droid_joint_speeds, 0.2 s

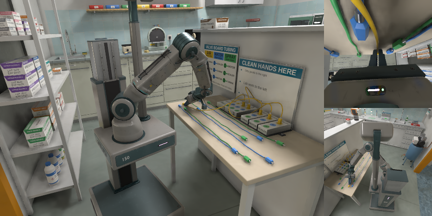R joints -57 45 37 110 36 45 54, -67 472 724, -76 -4 -64, 6 -100 -1, 4. Torso joints 320. Base. Camera 884 -295 1193, -79 48 -37, 53 84 -5

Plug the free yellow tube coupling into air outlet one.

[0.01, 0.03, 0.01, -0.03, 0.02, 0.01, 0.00, 0.78, 0.000, 0.000, 0.000, 0.00]
